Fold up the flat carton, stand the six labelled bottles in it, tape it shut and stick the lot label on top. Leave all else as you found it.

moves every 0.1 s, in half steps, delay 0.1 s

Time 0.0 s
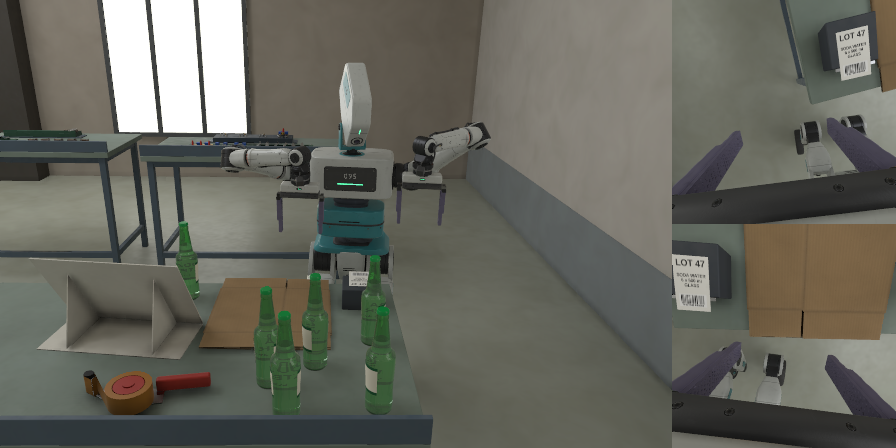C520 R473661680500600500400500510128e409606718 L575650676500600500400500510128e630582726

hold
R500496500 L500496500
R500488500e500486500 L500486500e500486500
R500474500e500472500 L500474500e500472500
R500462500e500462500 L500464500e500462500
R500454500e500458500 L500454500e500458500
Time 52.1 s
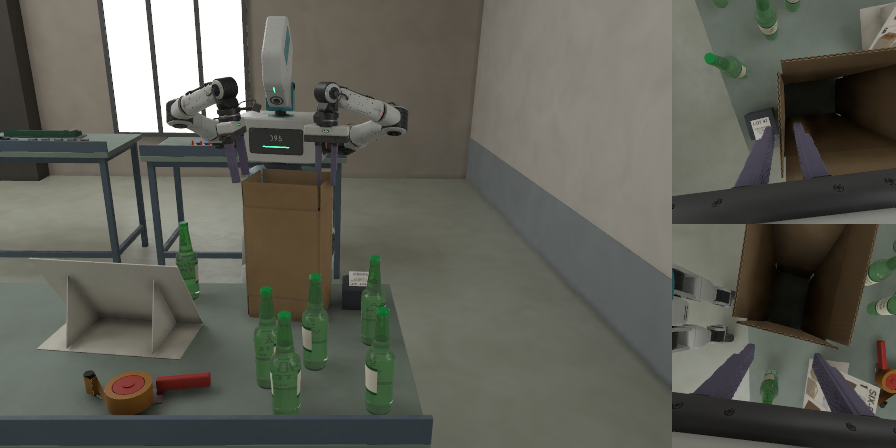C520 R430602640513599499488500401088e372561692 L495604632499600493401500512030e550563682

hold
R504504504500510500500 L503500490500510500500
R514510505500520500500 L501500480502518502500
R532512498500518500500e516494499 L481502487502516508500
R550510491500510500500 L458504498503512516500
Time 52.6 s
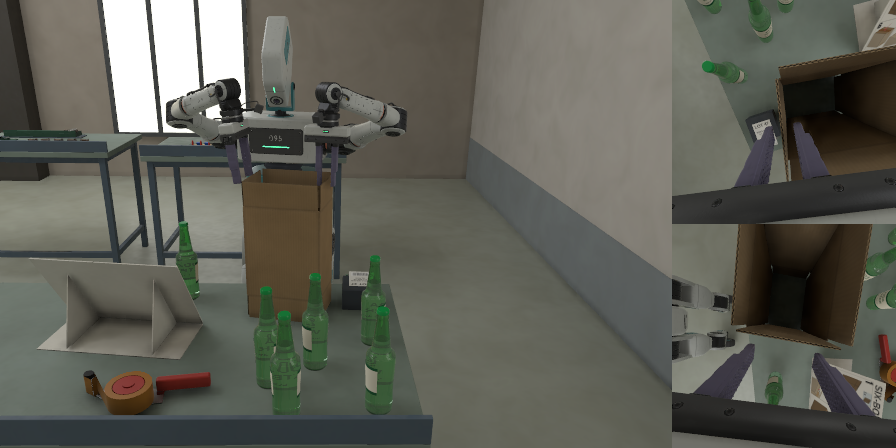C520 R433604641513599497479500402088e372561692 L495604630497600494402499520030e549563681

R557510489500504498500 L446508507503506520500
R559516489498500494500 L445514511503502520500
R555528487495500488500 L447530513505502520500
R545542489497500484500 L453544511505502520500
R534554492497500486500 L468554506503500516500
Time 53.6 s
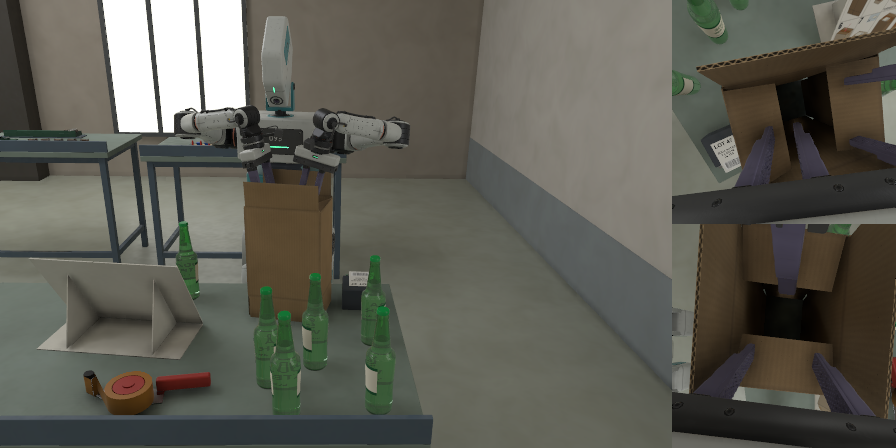C520 R450623637520598495476500403088e379570687 L480623632478597498406479525029e552574679

R470530506505500512500 L532526492499498486500
R474518505505500510500 L524514495499498488500
R484508503 L516508497
hold
hold
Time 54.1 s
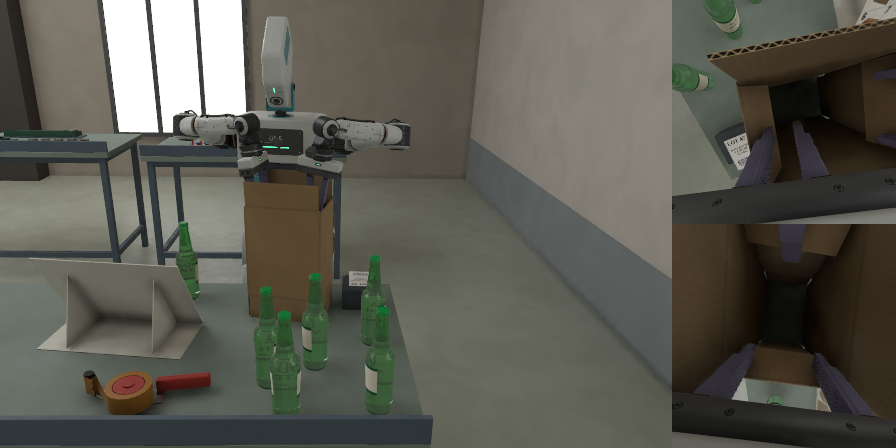C520 R446628638514599496476500403088e378571687 L485628631485599497404487524029e553575679

L506500500
hold
R496500500500500500500 L504498500
R508490498500500496500 L492488502500500506500
R520474495497500490500 L478472505503500514500
R524446495497500488500 L474446505503500514500
R516420495497500488500 L476420505503502510500
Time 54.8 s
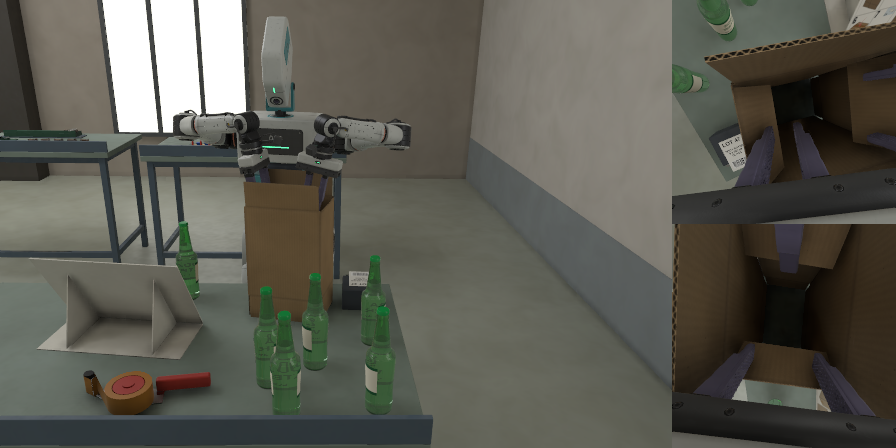C520 R448625637518598496476500403088e378571687 L483625632480598498405481524030e553575679

R508400500e515454513 L486398503502502506500
R506392506496498496500e519444517 L498390496500500506500
R533404522485496489500e495456518 L499404476497500514500
R564430538475492479500e469474518 L493426452493502522500
R587458549466488472500 L486454433490502531500
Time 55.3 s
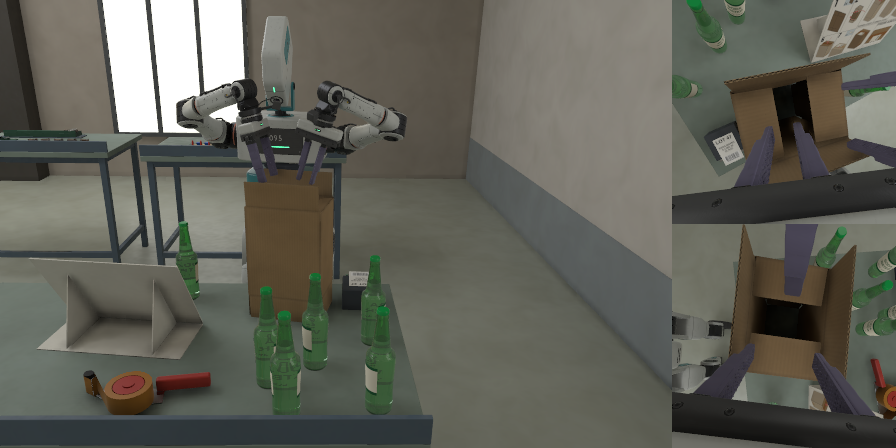C520 R453600639527596490478496403088e380560690 L479600630470595498407472525030e548566679

R599480557460486466500 L484476423488502537500
R608488562460486464500 L486486421488502539500e502524494
R606490562460486464500 L486486425488502537500
R585498551456484470500 L488490437490500531500
R558510539453482477500 L489496451491500523500
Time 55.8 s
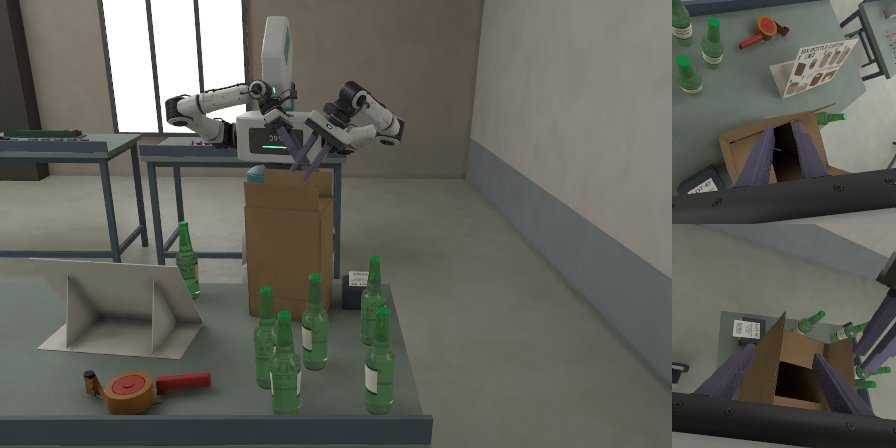C520 R483592655558571460484462409088e370560693 L475591609439578491424444532030e545572675

R531524520449482485500 L492500468495500512500
R508534508447484491500 L495504482
R500536504446484493500 L497508490
R498534504446484495500 L499510490
R500534504446484495500 L499510490
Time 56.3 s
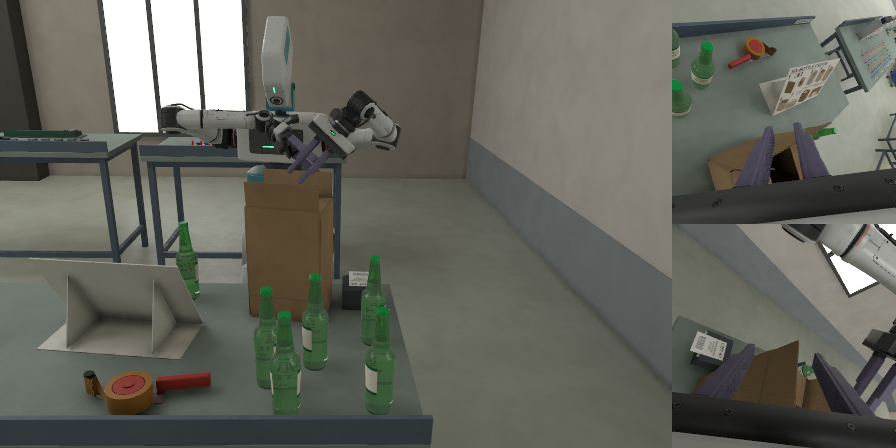C520 R488599660571543444490427432088e366568691 L473591602432573489428439534030e543574674

R500534500444484495500 L500510492
R498538496444484499500 L498510492
R498538492446484501500e476584507 L500510494e498502498
R497532490458488502500e478562509 L500510496
R498524494470492502500
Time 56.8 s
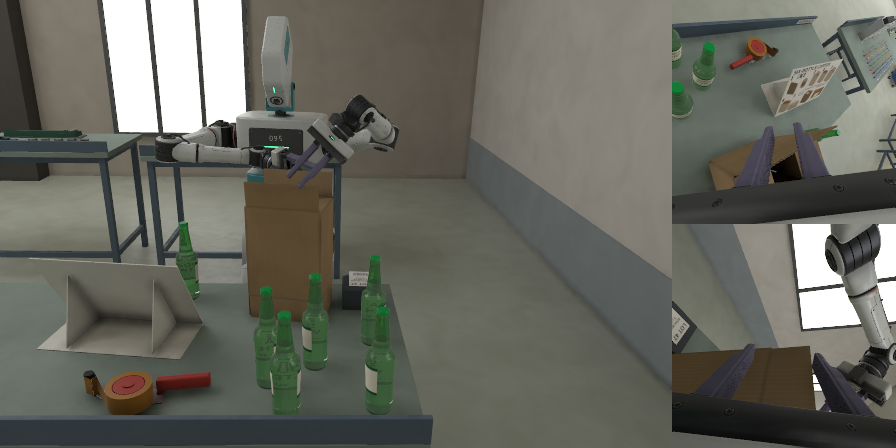C520 R488610660580511441496403476088e360593690 L473594600433573489428439533030e541574673

R500512496484496501500 L500502500
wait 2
R500500500500500500500
hold
L500500500500500500470
R504500494500502500500 L502504506500502500500
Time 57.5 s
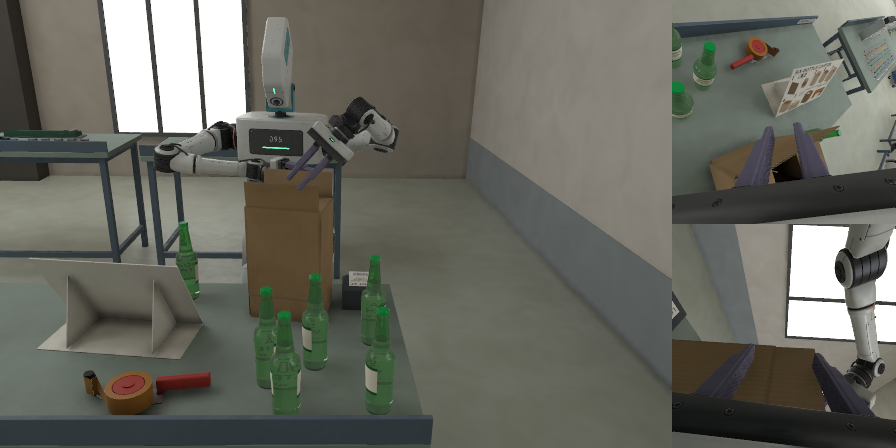C520 R488613659582504443498401490088e358600691 L473595600433573489428439533030e541575673

R505500488498504500500 L503510510500504500500
R505502484 L503528510
R503502482498502500500 L503544512500502500500
R499502482 L505546524
R497500482502502500500 L508536538e549520523
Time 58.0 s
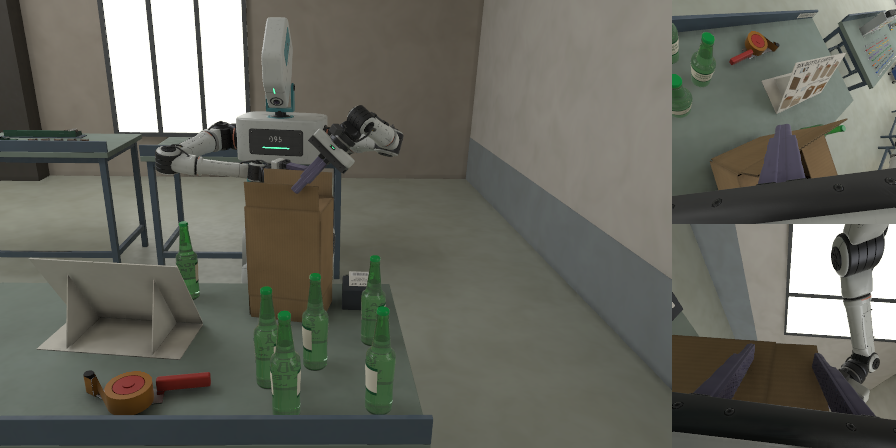C520 R488614654581503442498400491088e359601690 L474603604432573490429439535000e548581675

R497500482514504497500 L508520544e548510527
R497500484526508495500 L508512542
R495500482534512492500 L506510532
R493502482535514490500 L505508522
R493504482533516488500 L503508516
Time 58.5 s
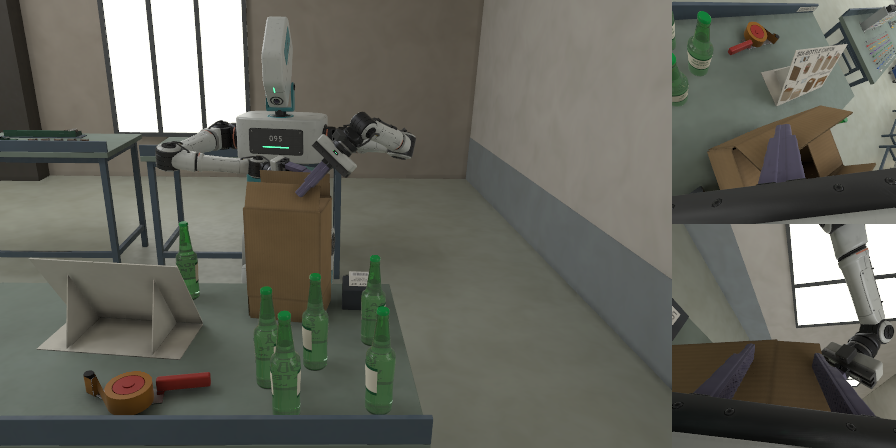C520 R488613651578511438492404472088e360598690 L476607612432573489429439535000e557583680

R491504482533518486500e514498495 L503508512
R491504482533518486500e514496495 L503510510502502500500
R491506482533518486500e514500495 L501510510
R489508481531520484500 L503508510
R487508483529522482500 L503506510
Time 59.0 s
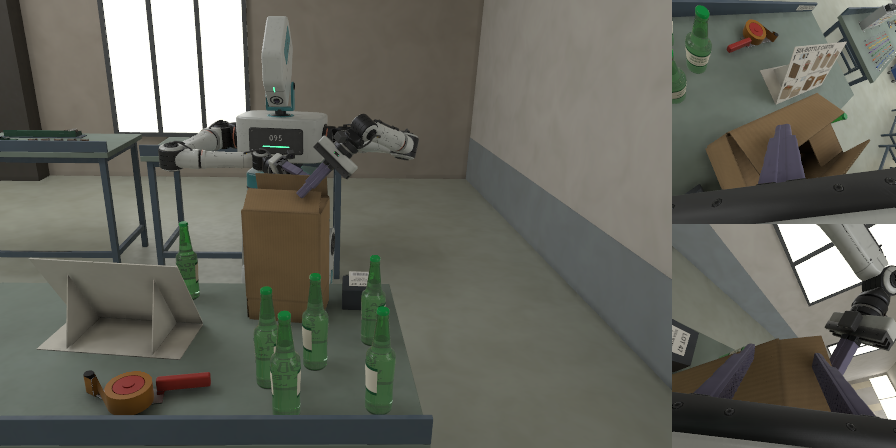C520 R486613648570520432474418449088e363597689 L476608615432572489429439536000e560584682

R487508487529524480500 L503508510
R487510489527524478500 L502510508
R487512489525524479500 L500508508
R485514487525524479500 L500508508
R483514489527524478500e520522499 L501510510
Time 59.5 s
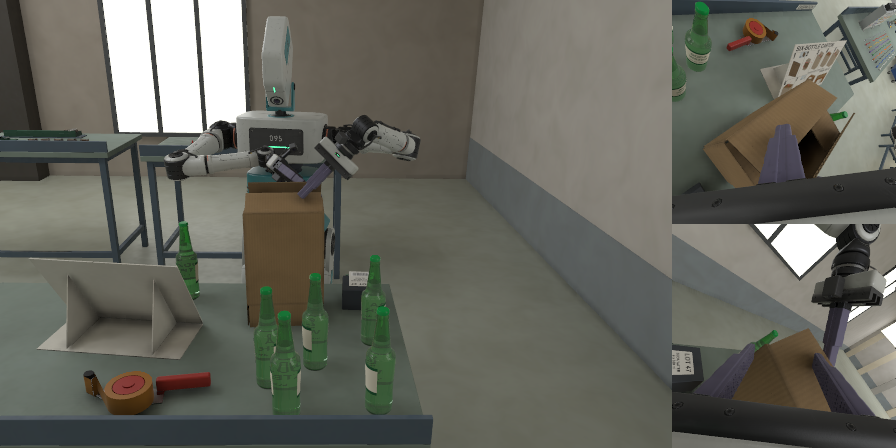C520 R483614646560523423448439441088e368605688 L477609617432572489429439536000e561585684

R483514489527526478500e522524499 L503512510
R484514493525524475500e522538505 L503516510
R484516495523520473500e515544509 L503520510
R484518495522520471500e513546511 L503522510
R486516495522518469500e511540511 L505522510
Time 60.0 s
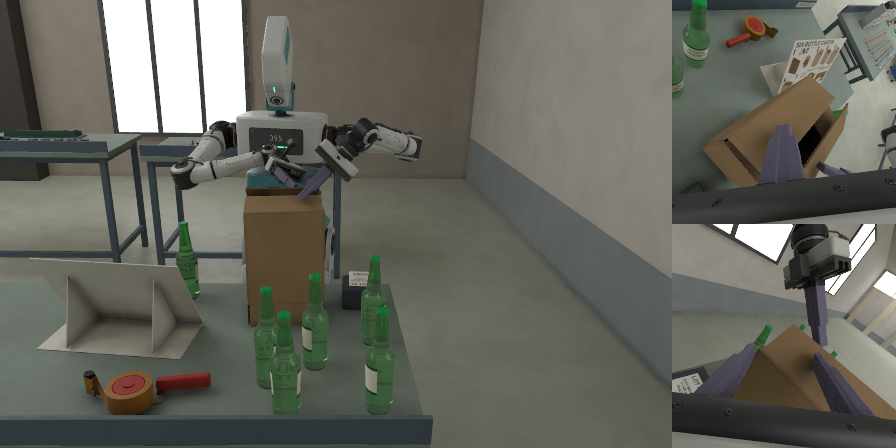C520 R480614646551524418425465443088e373613688 L477611619432572489430439536000e563586685

R490504493522512467500 L505522510
R491496488522508469500 L503522512
R488494473519514473500 L501520510
R486494459515520479500 L502516508
R486500459509520487500 L502512504
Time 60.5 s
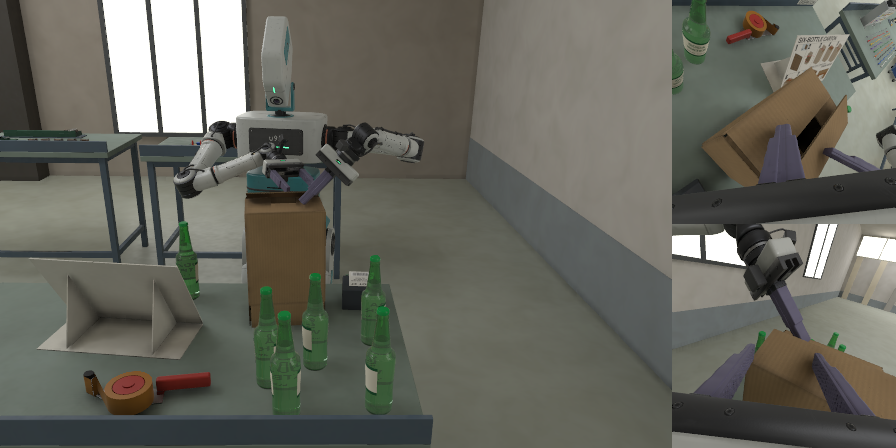C520 R477611643546523415413495451088e375621691 L478615621432572489429439536000e565587687

R490506466506518494500
R495512478504514498500
R499518490502508500500
R500526494502506500500
R502530494502506500500
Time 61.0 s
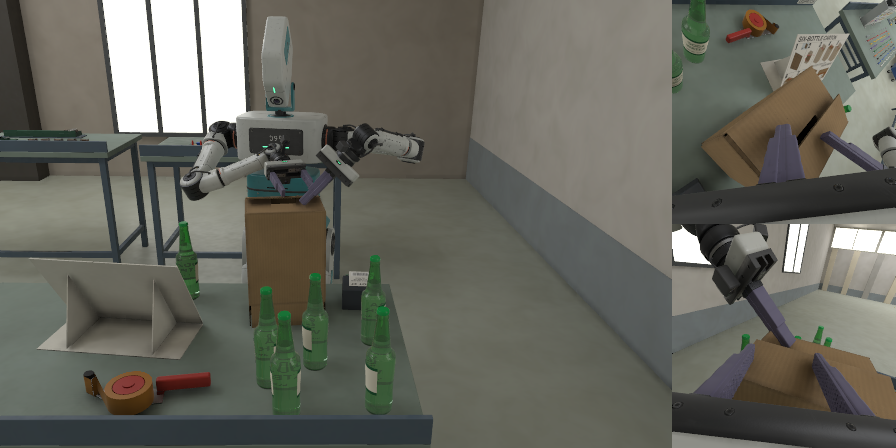C520 R475612637536523410407499463088e380623691 L478615621432572489430438536000e565588687

R502528494502504500500e504508504
R502524496e502506504
R500520496504502500500e502504502
hold
hold
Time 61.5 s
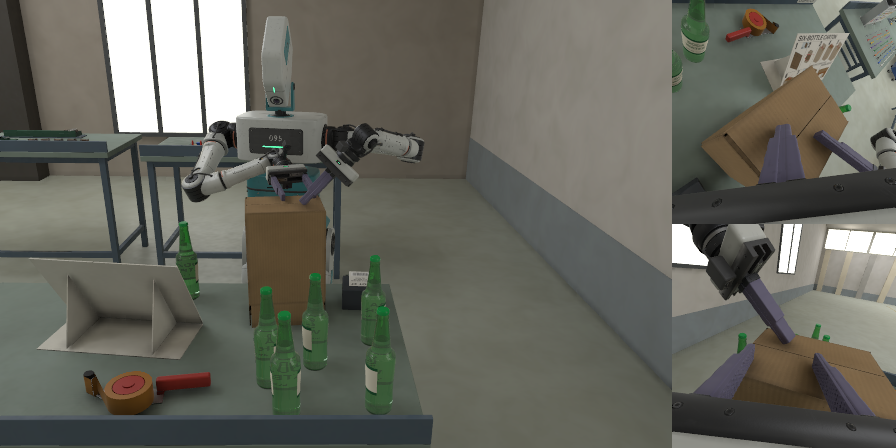C520 R475615636533522408406500466088e382625691 L478615622432572490430438535000e565588687

hold
R500508500
R500498498504498502500
R496486492504488502500
R489478485502476502500
R483486477502460502500
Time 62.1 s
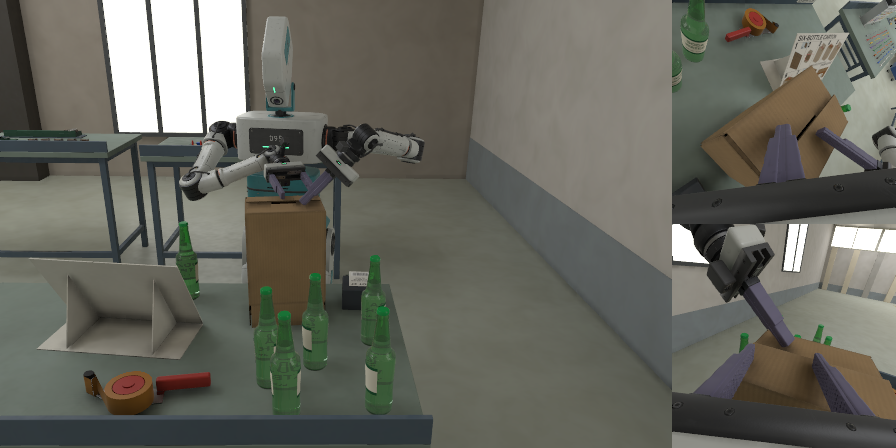C520 R474612634541524412409499458088e376622691 L478615622432572490430438535000e565588687

R476500473502450500500
R479514481500462498500
R487528491500480498500e451498523
R498532496e481506513
R498526498e496508506
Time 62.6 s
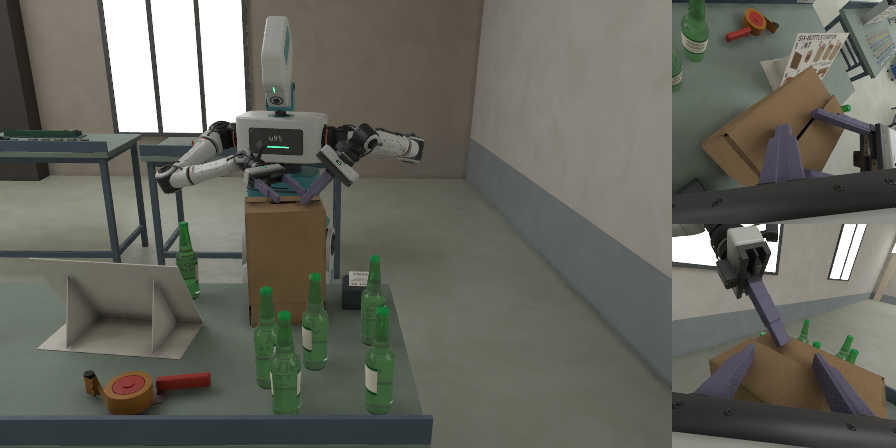C520 R470614630564523427424500434088e357620697 L478615622432572490430438535000e565588687

R498522498
hold
R500518498
hold
L502504498502500498540
R500508498 L512484497500500498540
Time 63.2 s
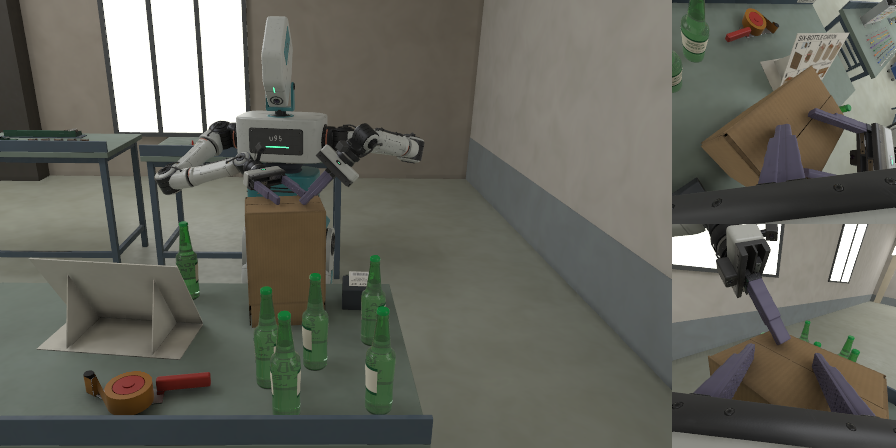C520 R470615630564522426424500435088e357620698 L478615622432572490430438535000e565588687

R500494496 L526458491498498498540
R502470494 L548430471490490497540
R498450494502498502500 L568418456482480495540
R480432499502488502500 L584414457476472493500e526468535
R465420512500478502500 L594418467474468493500e537474550
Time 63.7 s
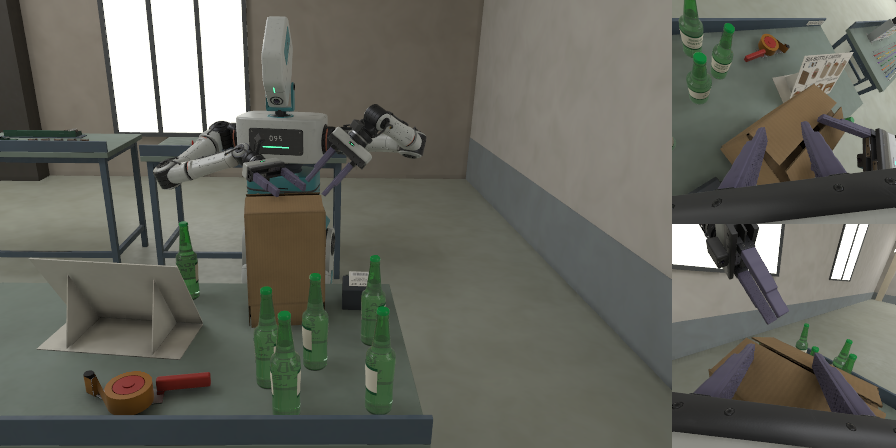C520 R469607629565524428426500433088e357615695 L490600615436573476424444533052e567583689

R466424544500486500500 L599422482474466495500
R478444571502500500500 L604426496476466499500
R490468567502508500500 L609428508478466501500
R495482548500510500500e504488496 L607432518482466501500
R497492526498506500500e506494496 L604438526484466503500
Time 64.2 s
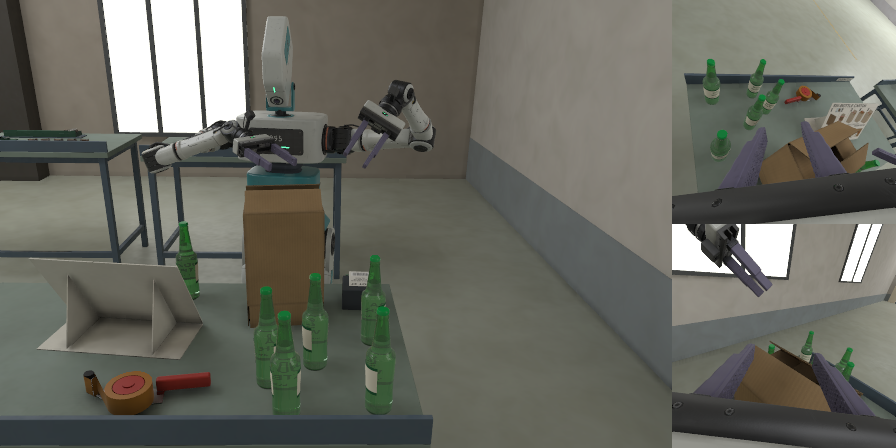C520 R462591642568525431428500430088e347602698 L519579613451564441415452519052e578580704

Re500498500 L604440532484468503500
L606442540484470505500
L607446544486470505500
L605450548488470507500
L603452550488470509500
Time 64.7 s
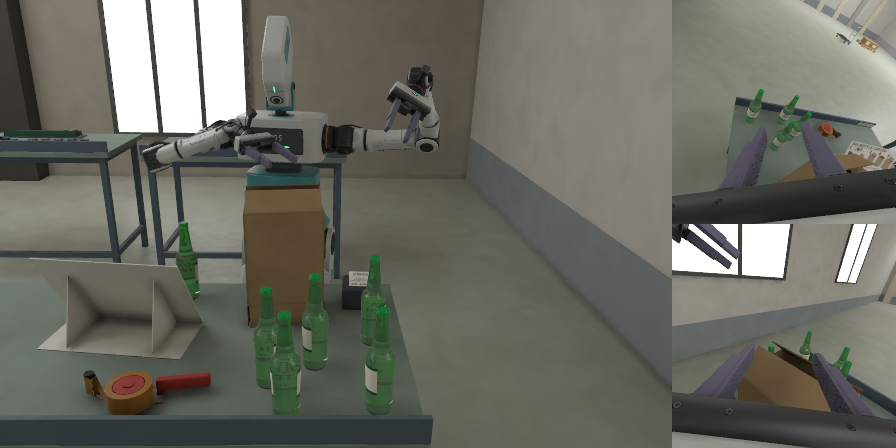C520 R462591645567524430427500431088e347601698 L548562623470552420414449499052e585584721

L605454556488470509500
L606458560488472509500
L604462562489472511500
L604466564489472513500e504520530
L602468566491472513500e501520524
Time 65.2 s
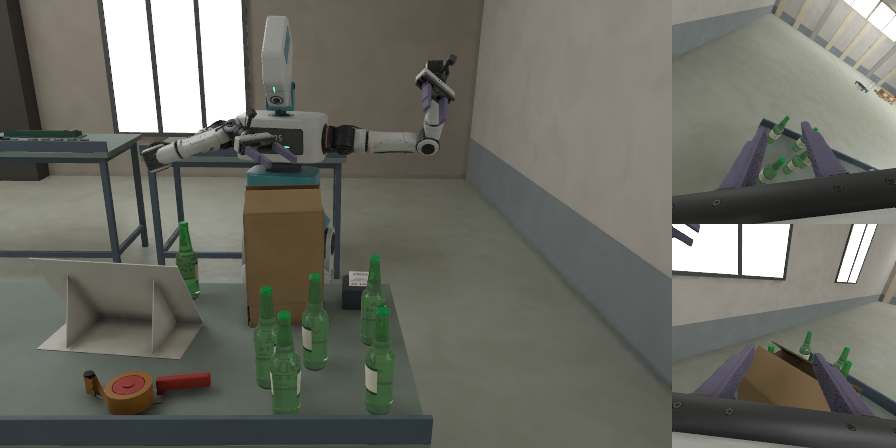C520 R462591644567524430427500431088e347601697 L580550641490539409423439482052e588591735

L602472568491472513500e499514518
L602476570491472515500e501514516
L604480572491472515500e501510514
L604482574491472517500e501506510
L600486575491472519500e500504504
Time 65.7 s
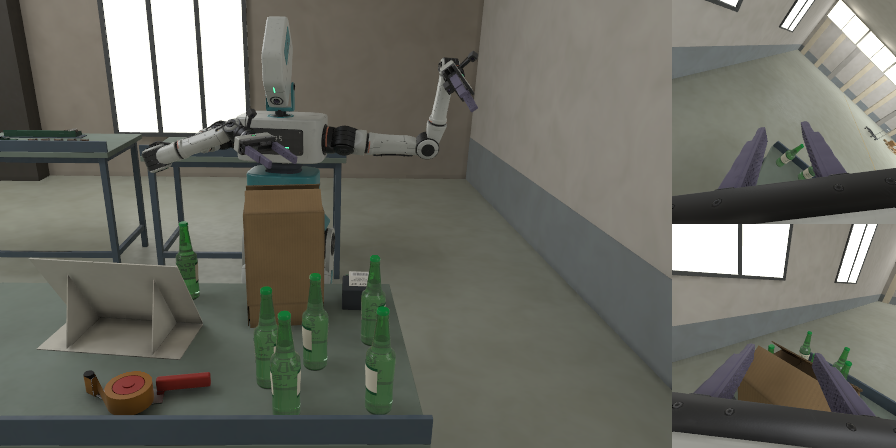C520 R462590644567524430427500431088e347601697 L606544659508532406438428470052e588594739

L600492577491472521500
L601498579493472520500
L601502579493472522500
L599506579493472524500
L599514581493470526500
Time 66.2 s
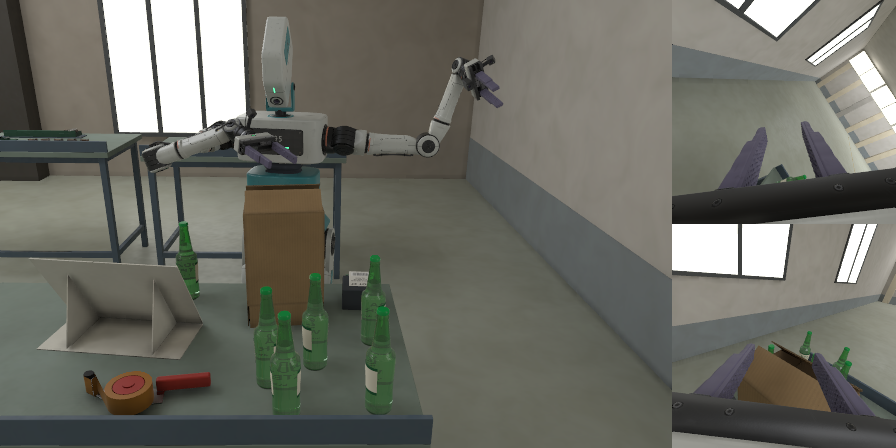C520 R462591644567524429427500431088e347601697 L634543680526529408463414463052e588593739

L597522581494470528500
L594530577496470530500
L590540573496470532500e490440463
L582550568498470536500e491444490
L578558568500468538500e492442504
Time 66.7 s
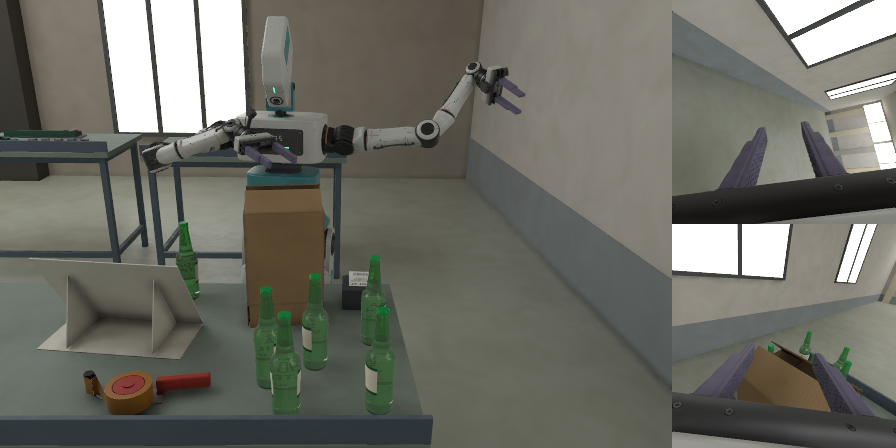C520 R462591644567524430427500431088e347601697 L660552701539533414500407464052e587582729

L559550553502472532500e492456506
L534538530503480522500e496478504
L523530519503486516500e496490502
L519528515503488514500e498490502
L519528515503488514500e498490502
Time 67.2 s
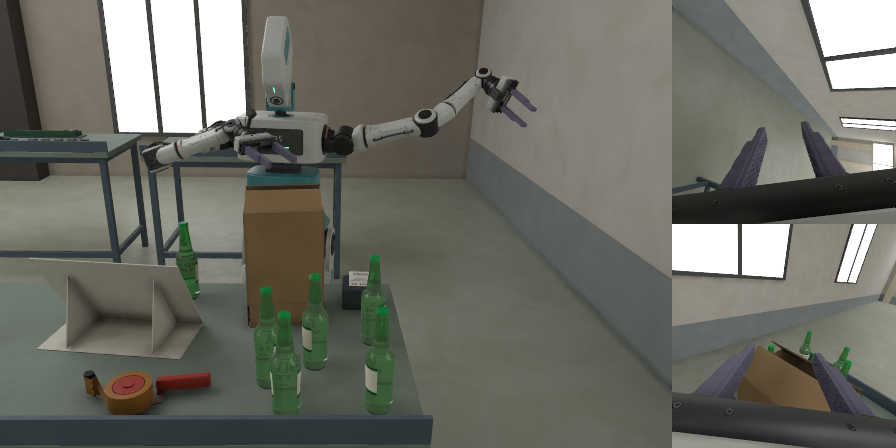C520 R462591644567524430427500431088e347601697 L671564711544545422530411466052e585572731

L519530517501488516500e494482504
L519534517501488516500e488464501
L517564513504482530500e490478497
L512602507507472548500
L502622500511468555500
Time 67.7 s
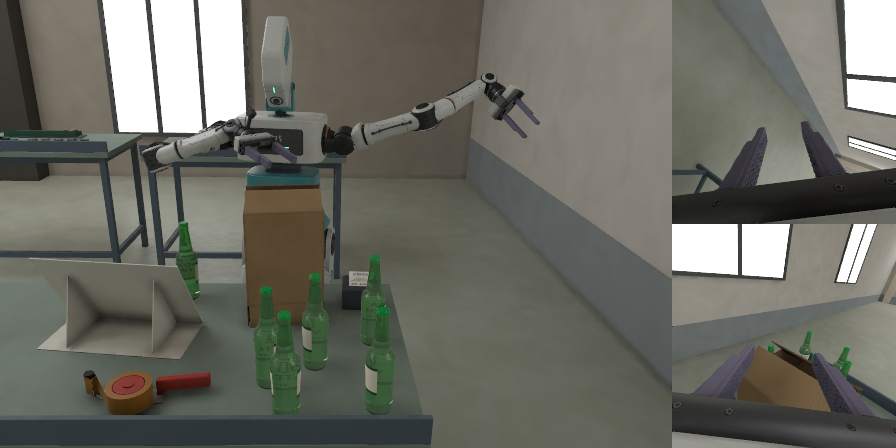C520 R462591644567524429427500431088e347601697 L676581715543559431559424471052e584568731

L485622489511470553500e506534468
L473608483511474547500e498520458
L463592480510480541500e494516456
L455586478510482541500e494518460
L445596479513482545500e494520462
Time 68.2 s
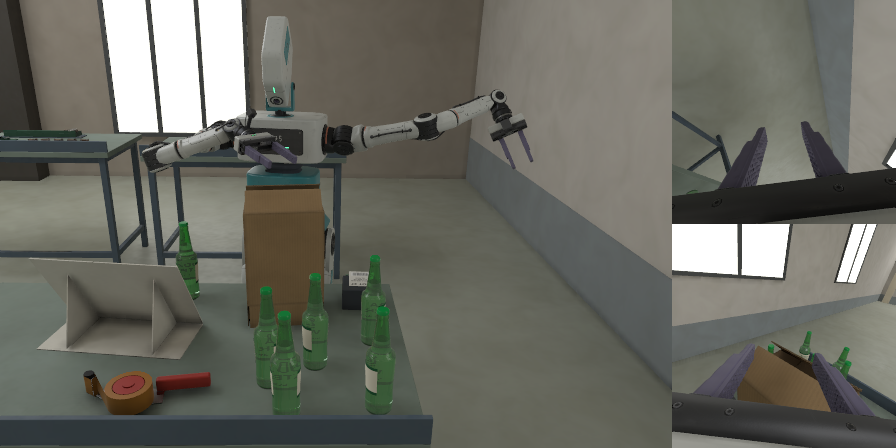C520 R462591644567524429427500431088e347601697 L669610711525581447590461483052e584575721

L433602480513482549500
L437584487508488544500
L452560497506492534500
L474532501503496518500
L490510501502500506500
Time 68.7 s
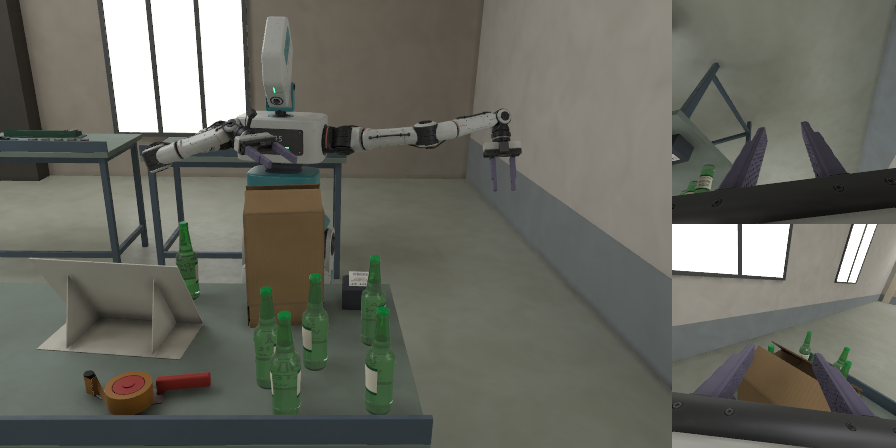C520 R462591644567524429427500431088e347601697 L655629708502589455599494492052e583579716

hold
hold
hold
hold
L502500500
hold
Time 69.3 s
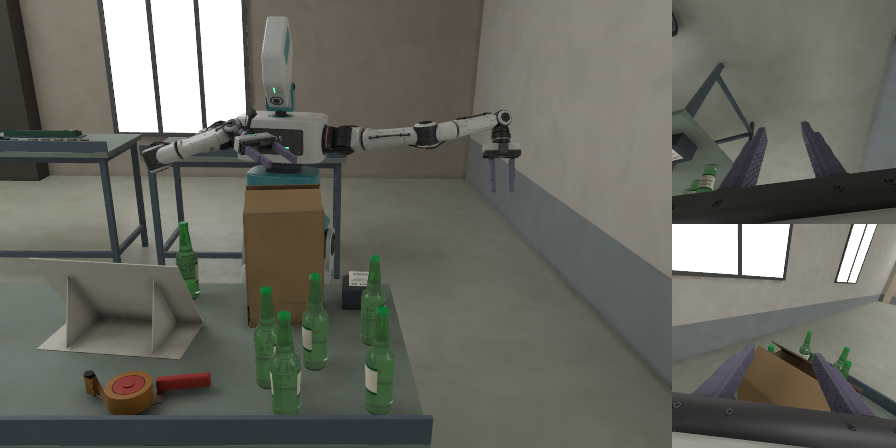C520 R462591644567524429427500431088e347601697 L655630708501590456599495491052e583580716

hold
hold
L500498500 B500500497
B500500486
B500500470
L498500496 B500500454
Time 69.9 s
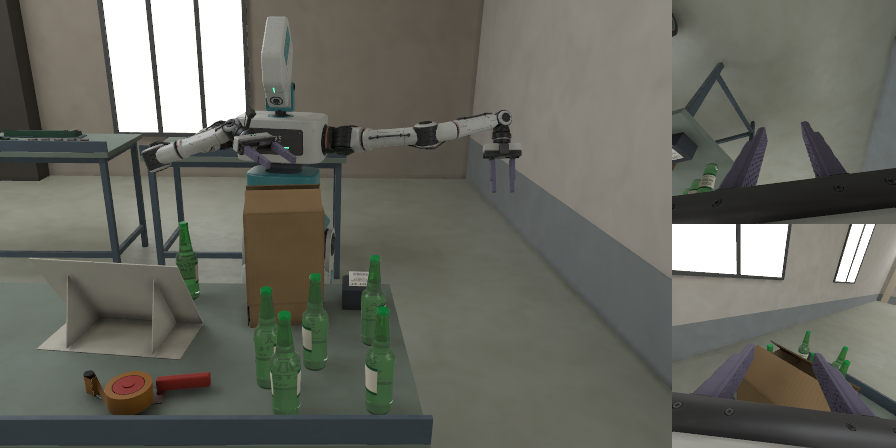C520 R460591644565524428426500433088e346601699 L654630705500590456599495490052e582580715

R496500498 L497500494 B500500443
R496500501500502500500 B500500436
B500500433
L500500500 B500500435
B500500443
